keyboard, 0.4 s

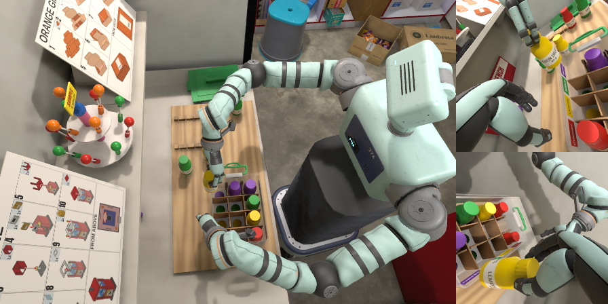R -40 854 335, -28 96 -8, 31 1 -95, 30, tips 13 17 104, 18 59 105, 4 60 106. L -40 896 182, 0 100 0, 62 0 -78, 40, tips 12 -13 105, 18 -65 106, 4 -66 105. Base. Camera 1109, 1 90 44, 100 -1 0

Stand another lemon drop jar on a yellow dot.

R> d28 f8 s83 q15 x14
